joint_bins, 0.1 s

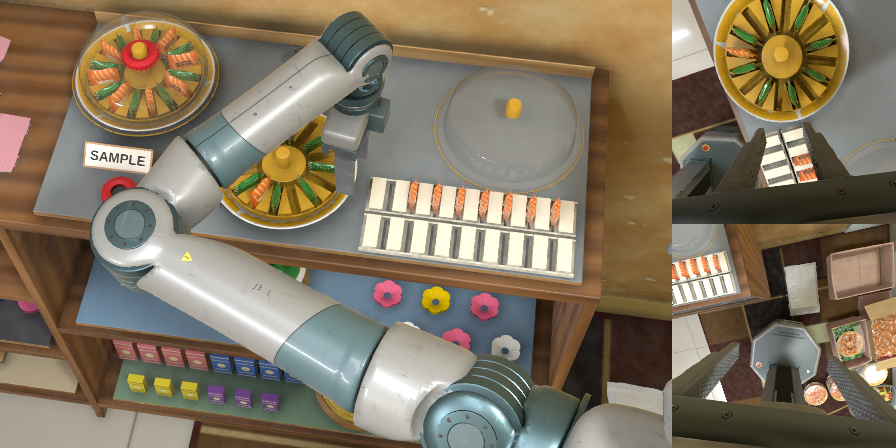R joints 114 5 -68 110 -59 103 -66, 357 64 1145, 0 0 -100, 0 -100 0, 128. L joints -41 87 52 117 92 -101 125, 404 566 925, 0 1 -100, 98 18 0, 53. Torso joints 610. Base. Camera -352 167 2213, 44 25 -86, 47 -88 -1

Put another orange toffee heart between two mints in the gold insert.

128 128 128 128 128 128 128 255 117 139 130 129 131 139 146 106 128 128 128 128
